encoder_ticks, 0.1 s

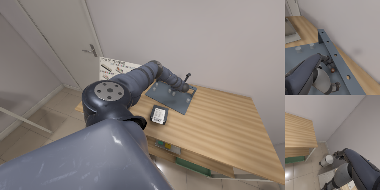R joints -51 82 99 121 95 -99 23, 351 -437 525, 0 0 -100, 100 0 0, 96, tips 15 -12 123, 21 106 124, 4 106 125, -13 107 122, -28 104 102. L joints 70 37 -115 55 -137 57 0, 668 473 71, 67 8 -74, 32 -93 19, 50, tips 15 -14 124, 23 -79 125, 6 -79 125, -10 -40 66, -21 -39 60. Torso joints 857. Base. Head 63 51. Camera 85 68 724, 29 56 -77, 89 -46 0
1465,2984,3176,3420,3134,916,2313,96,15,-12,123,21,106,124,4,106,125,-13,107,122,-28,104,102,2850,2473,737,2671,486,2693,2047,50,15,-14,124,23,-79,125,6,-79,125,-10,-40,66,-21,-39,60,857,0,0,2048,2761,2625

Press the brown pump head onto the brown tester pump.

1465,2984,3176,3420,3134,917,2313,96,15,-12,123,21,106,124,4,106,125,-13,107,122,-28,104,102,2825,2429,746,2580,508,2659,2016,50,15,-14,124,23,-79,125,6,-79,125,-10,-40,66,-21,-39,60,857,0,0,2048,2760,2625
